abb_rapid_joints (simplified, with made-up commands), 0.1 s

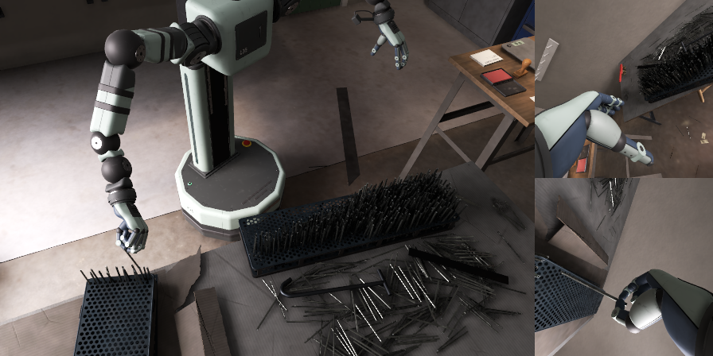R joints 152 52 -54 87 -35 16 -95, 413 -716 267, 25 -74 -62, 96 26 7, 0, tips 15 32 90, 16 45 92, 5 37 56, -8 35 50. L joints 152 41 48 113 60 -8 -23, 504 220 409, 0 0 -100, -100 0 0, 81, tips 13 10 103, 18 -89 104, 3 -89 105, -11 -90 102. Torso joints 621. Base. Camera 986 -886 1161, -42 49 -76, 73 68 4
T_ROB_R: MoveAbsJ [152.2,52.1,-53.9,86.9,-35.2,16.1,-94.6], v10, fine, tool0;
T_ROB_R: g_MoveTo 0.0;
T_ROB_R: Set_thumb [15.0,31.9,90.4];
T_ROB_R: Set_index [15.7,44.7,92.1];
T_ROB_R: Set_middle [5.4,37.4,55.8];
T_ROB_R: Set_ring [-8.3,35.0,49.8];
T_ROB_L: MoveAbsJ [152.1,40.8,47.7,112.9,59.8,-8.0,-22.8], v10, fine, tool0;
T_ROB_L: g_MoveTo 80.6;
T_ROB_L: Set_thumb [12.6,10.3,103.3];
T_ROB_L: Set_index [17.7,-89.0,104.3];
T_ROB_L: Set_middle [3.4,-89.5,105.3];
T_ROB_L: Set_ring [-10.6,-90.1,102.1];
Set_torso [620.9];
Set_base [0.0,0.0,0.0];

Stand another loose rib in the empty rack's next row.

T_ROB_R: MoveAbsJ [151.8,55.3,-55.1,80.2,-36.8,12.2,-94.0], v300, fine, tool0;
T_ROB_R: Set_thumb [14.8,34.5,89.2];
T_ROB_R: Set_index [16.2,41.4,90.0];
T_ROB_R: Set_middle [5.4,37.5,55.7];
T_ROB_R: Set_ring [-8.3,35.0,49.7];
T_ROB_L: MoveAbsJ [152.1,40.8,47.6,112.8,59.8,-8.0,-23.0], v10, fine, tool0;
Set_base [-0.1,0.0,0.0];
